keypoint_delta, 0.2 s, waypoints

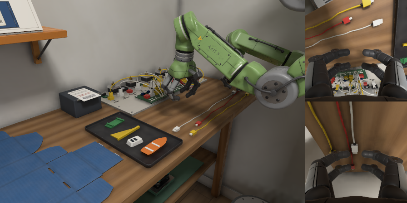R 412 395 1060, 21 95 23, -75 0 66, 24, tips 19 -20 131, 18 20 130, -18 20 130, -18 -20 131. L 103 327 775, -2 99 17, -88 7 -48, 26, tips 19 21 131, 18 -21 131, -18 -21 130, -18 21 131. Base. Camera 416, 1 41 91, 100 -1 0

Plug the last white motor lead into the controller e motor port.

R498511500498501504504501498t500500500i500500500m500500500r500500499 L500500500t500500499i500500500m500500500r500499500 B500500500
